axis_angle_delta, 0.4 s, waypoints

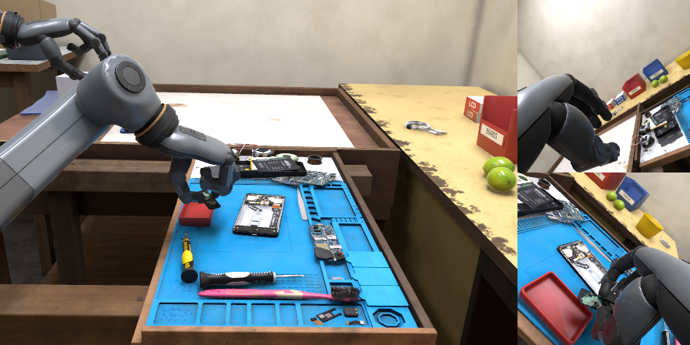R 665 -103 46, 12 2 -99, 98 -18 12, 5, tips 17 30 108, 25 58 109, 6 45 63, -14 42 57. L 541 215 204, 63 -10 -77, -76 13 -64, 30, tips 16 -23 123, 26 -70 125, 6 -70 125, -13 -40 66. Camera 451 -746 353, 39 85 -36, 91 -40 3

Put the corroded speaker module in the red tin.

right position: -0.4 4.1 -1.2; rotation: 0.04 0.24 -0.97 25.6; gripper: 0.0; thumb: 0.1 1.1 -0.4; index: -0.1 -0.9 -0.5; middle: 0.0 -0.1 0.1; ring: 0.0 0.0 0.0
left position: 0.0 0.1 -0.1; rotation: -0.64 0.77 -0.04 0.5; gripper: 3.1; thumb: 0.0 0.0 0.0; index: 0.0 0.0 0.0; middle: 0.0 0.0 0.0; ring: 0.0 0.0 0.0
